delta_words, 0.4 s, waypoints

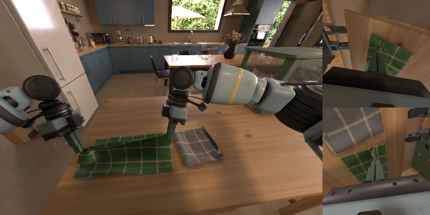R 30 314 265, -19 93 -33, 9 -32 -94, 2. L -282 325 223, 26 92 -29, -8 32 94, 2. Base. Head -8 35. Camera 1215, 0 57 82, 100 0 0

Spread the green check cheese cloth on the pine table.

R left 1 down 31 away 34 tipnear 5 close 1 L left 1 down 27 away 28 tipnear 5 close 2 B500500500 E500501
